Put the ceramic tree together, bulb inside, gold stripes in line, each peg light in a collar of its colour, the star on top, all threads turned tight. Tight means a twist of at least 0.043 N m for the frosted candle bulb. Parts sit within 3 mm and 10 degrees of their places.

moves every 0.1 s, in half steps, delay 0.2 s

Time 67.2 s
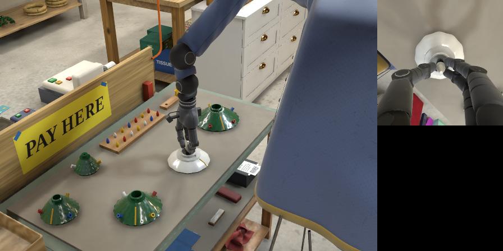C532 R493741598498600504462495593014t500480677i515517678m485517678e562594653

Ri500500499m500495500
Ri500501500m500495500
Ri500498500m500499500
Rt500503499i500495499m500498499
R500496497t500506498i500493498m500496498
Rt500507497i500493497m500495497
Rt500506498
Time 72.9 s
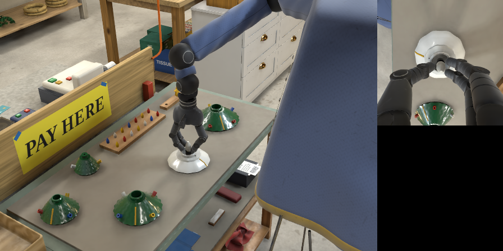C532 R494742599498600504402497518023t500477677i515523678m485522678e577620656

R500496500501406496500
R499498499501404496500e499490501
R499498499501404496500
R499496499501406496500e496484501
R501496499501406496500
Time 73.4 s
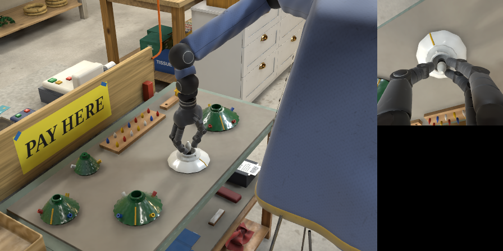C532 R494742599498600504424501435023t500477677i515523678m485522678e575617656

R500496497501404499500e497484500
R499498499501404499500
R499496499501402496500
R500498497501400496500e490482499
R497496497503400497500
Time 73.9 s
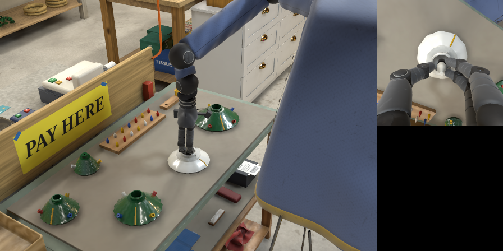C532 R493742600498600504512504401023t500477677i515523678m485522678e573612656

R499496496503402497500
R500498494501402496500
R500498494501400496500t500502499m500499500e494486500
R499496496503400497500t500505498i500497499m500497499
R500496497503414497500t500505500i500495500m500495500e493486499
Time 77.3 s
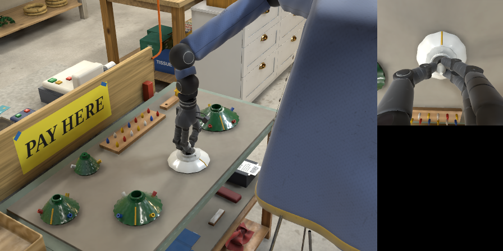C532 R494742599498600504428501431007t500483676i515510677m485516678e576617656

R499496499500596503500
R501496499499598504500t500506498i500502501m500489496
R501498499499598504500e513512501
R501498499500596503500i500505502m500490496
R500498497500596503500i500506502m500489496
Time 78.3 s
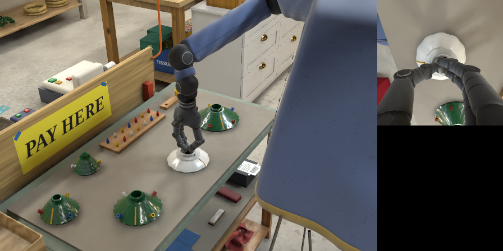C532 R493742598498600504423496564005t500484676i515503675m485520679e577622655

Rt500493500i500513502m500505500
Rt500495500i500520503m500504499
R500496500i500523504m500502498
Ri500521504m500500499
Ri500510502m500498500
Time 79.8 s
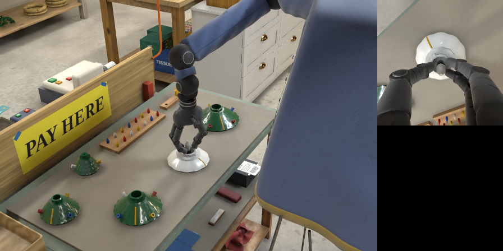C532 R494742599497600504415500448023t500477676i515522678m485523678e576618656

R499498499501404496500e497484503
R499498499501404496500
R499496499503404497500m500499500e496482501
R499496499503404497500t500503499i500498499m500497499
R500498497501408496500t500504500i500496500m500495500
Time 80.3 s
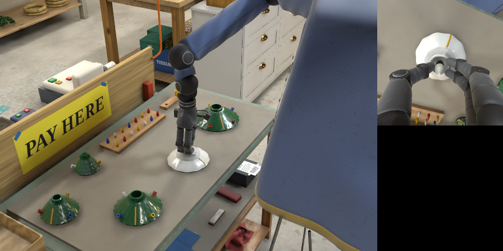C532 R493742600498600504488504401023t500477676i515522678m485523678e574613656

R500498497500440497500m500495500
Rt500498501i500497501
Rt500498500i500496500m500495500
Ri500495500m500495500
Ri500495500m500495500
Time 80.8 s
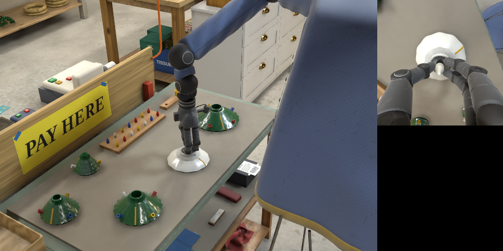C532 R493742600498600504532504405018t500477677i515518678m485517678e573612656

Ri500495500m500495500
Ri500495500m500495500
Ri500495500m500498500
Ri500495500m500500499
Rt500503499i500499499m500497499
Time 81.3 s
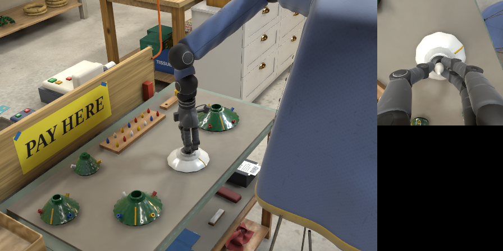C532 R493742600498600504531504405012t500476677i515510679m485512678e573612656

Rt500504499i500499499
R500496497t500504499m500496499
Rt500504499i500497499m500495498
Rt500504499i500497498
hold
Rt500505499i500497499m500494498
R500496497501504501500
R500496497500536503500e503500500
R503498497500572503500
R503498497497592503500
R503498497497598503500t500506498m500493497
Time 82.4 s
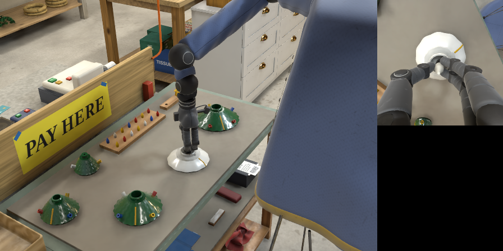C532 R493742600498600504505504400009t500478677i515508677m485511678e573612656

R504498499500598503500t500507497m500492496e510514501
R503498497500598503500m500491496
R503498497499598504500m500488496
R504498496499598504500m500487495e513514501
R504498496500596503500m500489496
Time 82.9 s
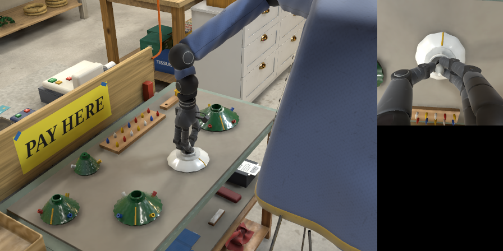C532 R493742600498600504431501428007t500480676i515507677m485513679e576617656

R504498496499596501500
R504498496497598503500t500504499m500487495e511516500
R506498494499598504500
R506498494500582503500
R504498496500546500500i500502501
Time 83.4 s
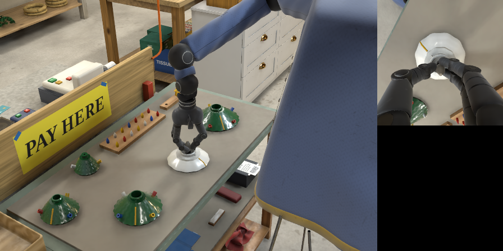C532 R493742599497600504400497509006t500482675i515506676m485516680e577621656

Rt500502500i500501501m500491497
Rt500501500i500501500m500499500
Rt500499500m500502500
Rt500497500i500503500m500503500
Rt500496499i500504500m500503499
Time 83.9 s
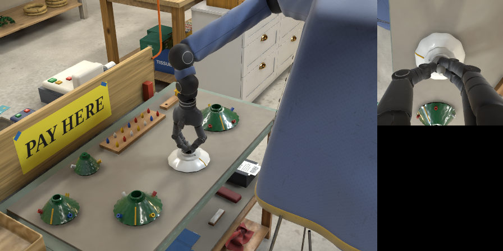C532 R494742599498600504408496538007t500482676i515505676m485517680e577622656

Rt500493500i500510501m500507499
Ri500518501m500508498
Rt500498501i500520501m500505498
Ri500511501m500501499
Ri500502501m500498500
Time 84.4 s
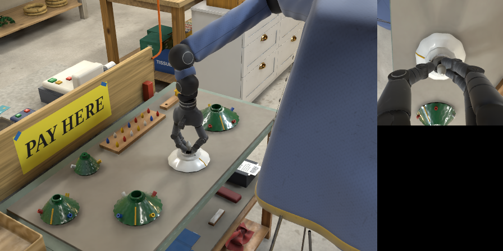C532 R494742599498600504407497538024t500475675i515518677m485525679e577622656

Rt500500501
hold
hold
hold
hold
hold
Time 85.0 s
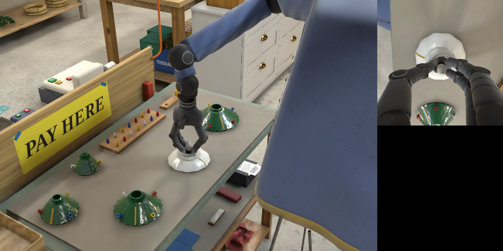C532 R494742599498600504407497537026t500475677i515524678m485524678e577622656

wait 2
R501498499
hold
R500498497
hold
R500488497e504486504
R500466497e499458507
R500450497e497444509
R500446497e497450506
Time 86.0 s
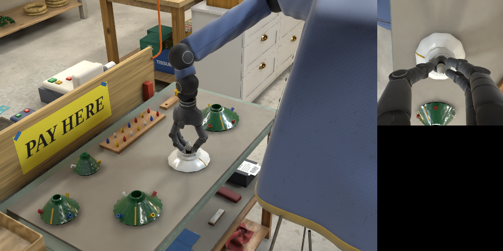C532 R494740599498600504407496538026t500475677i515524678m485524678e577618656

R501454499e503460506
R503474497e504476504
Re501492501
hold
hold
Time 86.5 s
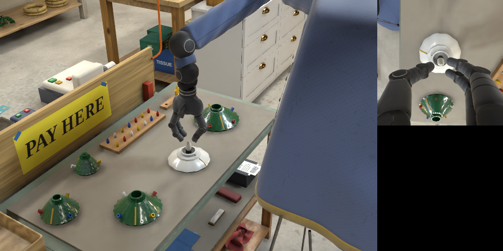C532 R494731599498600504407496537026t500475677i515524678m485524678e576609657

Rt500498501i500502501m500502501
Rt500485505i500515504m500515504
Rt500463507i500538506m500538506
Rt500446501i500550501m500550501
Rt500453495i500546496m500546496
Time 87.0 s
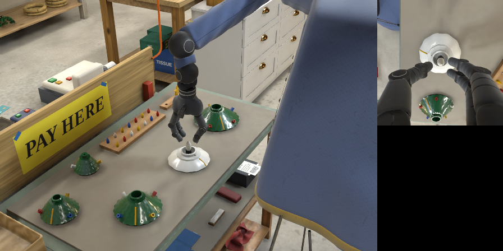C532 R494731599498600504407496537058t500459682i515540683m485540683e575609657

Rt500469493i500532494m500532494
Ri500518496m500518496
Rt500493498
hold
R503498506t500506500i500493500m500494500
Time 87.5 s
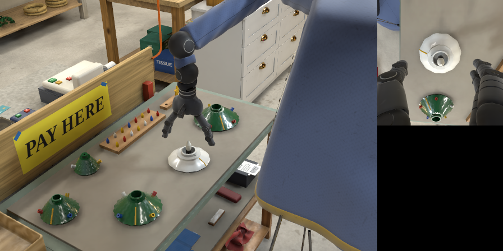C532 R494731599498600504407496537152t500409677i515590678m485590678e575609657

R512498525t500512500i500488500m500488500
R521498548t500511499i500489499
R526498562499498501500t500509499i500490499m500490499
R528496566t500507499i500489499m500490499e571488513
R529494567499498499500t500506500i500488500m500489499
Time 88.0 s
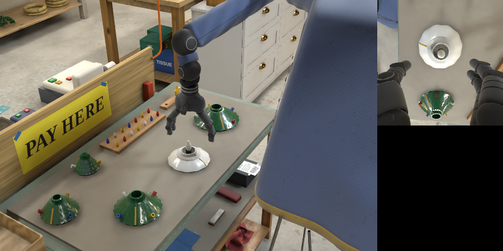C532 R497731608498600504407496537133t500421677i515576678m485577679e585609659

R528494569500498500500t500506500i500487500m500489500
R529496567500498500500t500507500i500487500m500488500
R529496567t500508500i500487500m500487500
R529496567500498500500t500508500i500487500m500488500e555492503
R531498569t500508500i500488497m500488500e554492502
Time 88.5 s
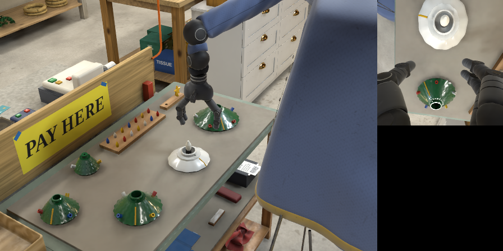C532 R505731627498600502406497535103t500432677i515557678m485559678e601606661

R528498569500498500500t500509500i500488492m500488495e547494501
R527496567500498500500t500510500i500487485m500488490
R529498567500498500500t500510500i500489486m500487483
R529496567500498500500t500510499i500496493m500495493
R531496569500498500500t500512491i500498496m500496492
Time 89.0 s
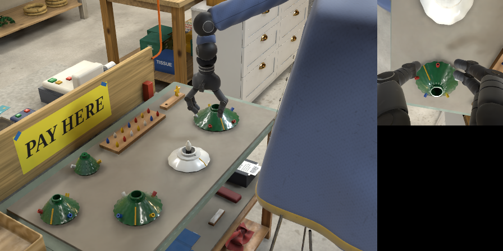C532 R513731647498600501406497533068t500446677i515536664m485538668e614604661

R528496569500498500500t500512486e530492498
R529496567t500511485i500501500m500500499
R525498563500498500500t500506498i500498499m500498499
R523510551t500496505i500500499m500499499
R516518535t500499502
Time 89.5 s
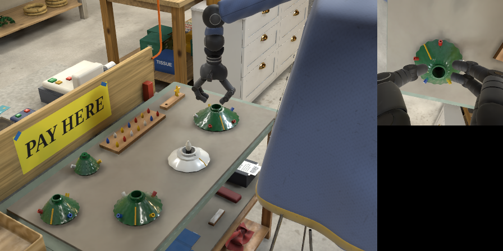C532 R521731666498600500405498532048t500464662i515534661m485535661e622603660

R507524515t500502494
R501520501t500504495i500498500m500499500
R500510497t500502495i500500501m500500501
Rt500500498
Rt500500498i500501500m500501500
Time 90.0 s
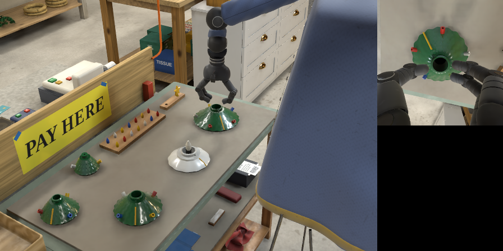C532 R523737671498600500405498531046t500464661i515533660m485533660e623605660

Rt500500499
hold
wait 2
R501516499
R503532503501500499500
R503536503
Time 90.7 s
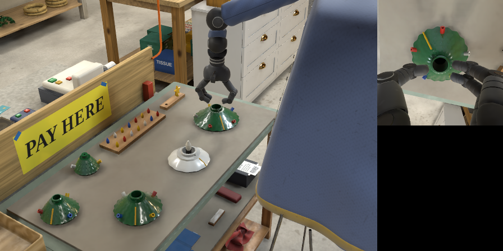C532 R522737671498600500405498531047t500465659i515534660m485534660e622606660

R501528499
R501516496
R501504496
hold
Rt500503500i500496500m500496500
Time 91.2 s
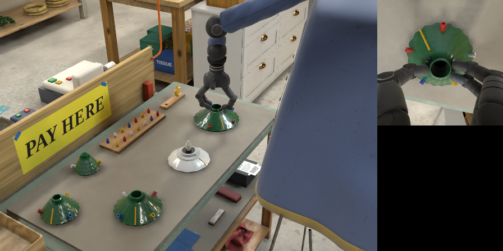C532 R523745672499600501405499531047t500465659i515534660m485534660e620609660

Rt500504500i500495500m500495500
Rm500495500
Rt500502500i500499500m500499500
Rt500508497i500495498m500495498
Rt500515494i500489496m500490496
Rt500520491i500485494m500485494
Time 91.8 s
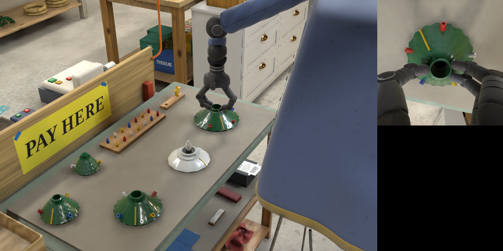C532 R523745672499600501405498531041t500468659i515532660m485531660e620609660

hold
R500496497i500484494m500485494e490496502
R500484497
R500470497
R500472497
R500482497
hold
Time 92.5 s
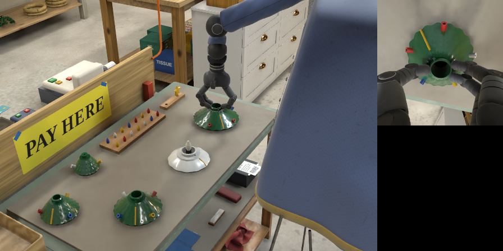C532 R523742672499600501405498531040t500468659i515532660m485531660e621607660

hold
hold
hold
R497474489500498500500
R491454475500494500500
R478446445500486500500
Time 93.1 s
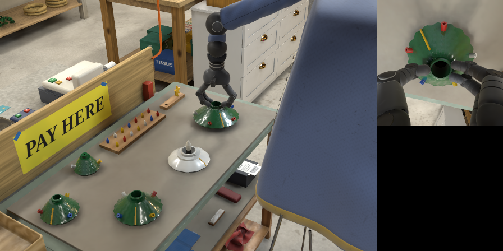C532 R523741671499600501405499531040t500468659i515532660m485531660e621606660

R469448417500478500500
R460446400499474499500e466484503
R456442396500472497500e452482504
R455442395500472497500e443482504
R456446393499470499500e442482502
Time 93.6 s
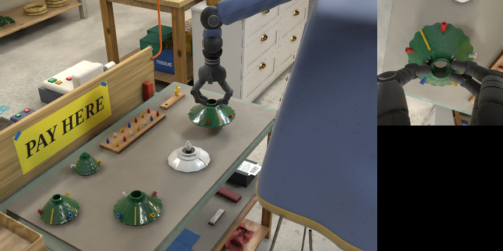C532 R515728653499600501401498514040t500468659i515532660m485531660e615602661

R457452392499468499500e438486501
R454456389499468499500e426486498
R454474386499470499500e419496497
R453484385499472499500
R459500390499474499500
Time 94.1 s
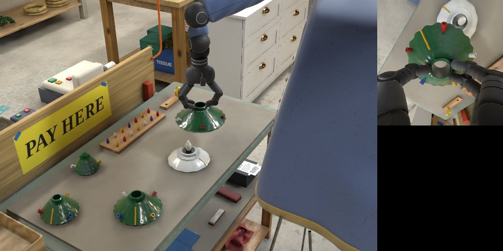C532 R503716624500600501401500486040t500468659i515532660m485531660e596598661

R463508403497478500500
R475522434497486500500
R488532463e457480492
R498538484e472482495
R500536497e491506497
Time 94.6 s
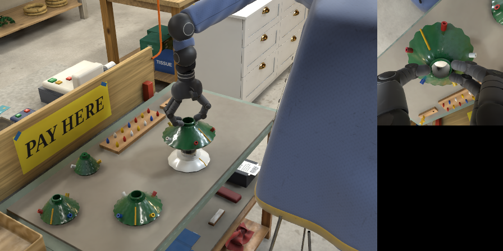C532 R494722600501600500405501467040t500468659i515532660m485531660e576599657

R504538499
R500530500
R503518497
R501502499
R500492497501500501500
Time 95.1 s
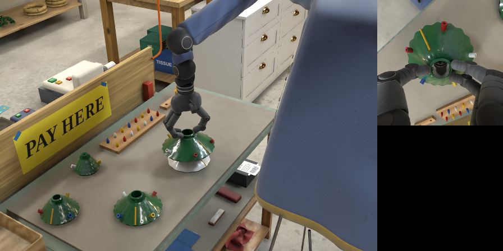C532 R493731600501600499405500468040t500468659i515532661m485531660e574603657

R500492497
hold
hold
R503500500
R503508500501500501500
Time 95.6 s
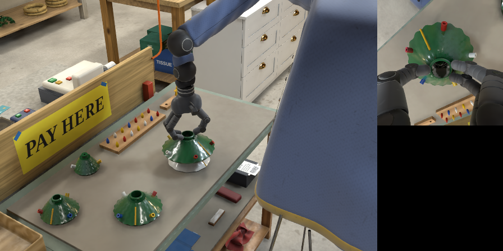C532 R493731600500600500405500468040t500468659i515532661m485531660e574603657

R503514500
R503516497
R501508496
hold
hold
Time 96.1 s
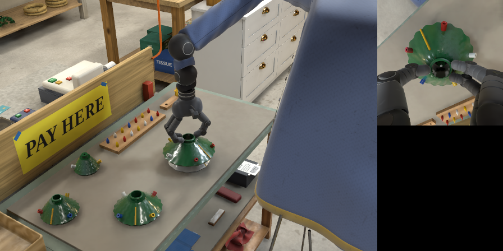C532 R494736601500600500405500468040t500468659i515532661m485531660e574605657

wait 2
R500496497
hold
R500500497t500514493i500487495m500488495
Rt500505498i500496499m500496499
Rt500499500i500501500m500501500
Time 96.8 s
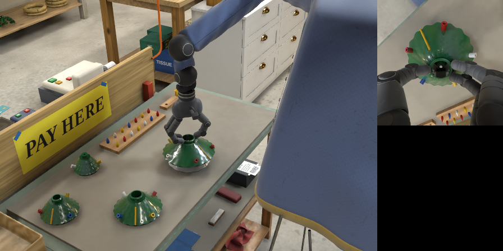C532 R494736601499600501405500468040t500468659i515532661m485531660e574605657

Rt500498500i500502500m500502500
Rt500497500i500504501m500504500
Rt500497500i500503502
Ri500503502
Ri500500499
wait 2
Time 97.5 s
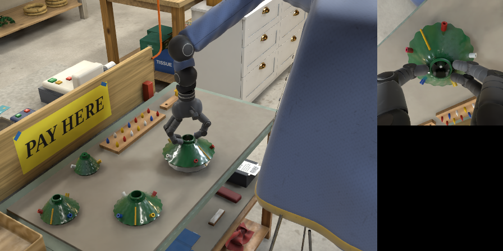C532 R494736601499600500405500468048t500464659i515535661m485535660e574605657

R501474496
R498452493t500504499i500496499m500496499e506474503
R487452476501502501500t500502499i500498499m500498499e492476500
R475466454t500508497i500494498m500494498e462488491
R455482426500504500500t500503500i500499500m500499500e426500479
R441492406499506499500t500508498i500495499m500495499e405510469
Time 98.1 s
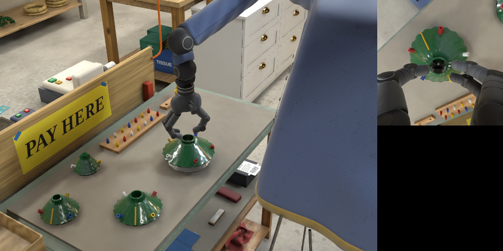C532 R491728596498600501405499468042t500467658i515532659m485532659e571601656

R433496394500508500500t500499501i500501501m500501501e393514461
R435502392500508500500i500500501m500500501e393516455
R436504391499508501500e393520447
R435502392499508501500e399520444
R435506392499506501500e400522437
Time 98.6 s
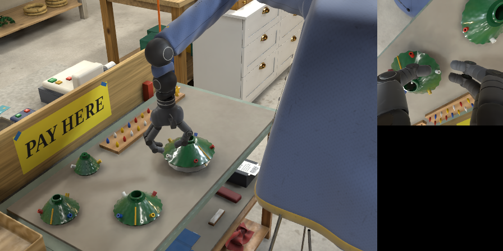C532 R474728569499600500403499475038t500469658i515531660m485530660e541604644

R435504392499506501500e404516435
R435504392500508503500
R438504398e415518429
R449508417499504501500e427488435
R467520443e445484447
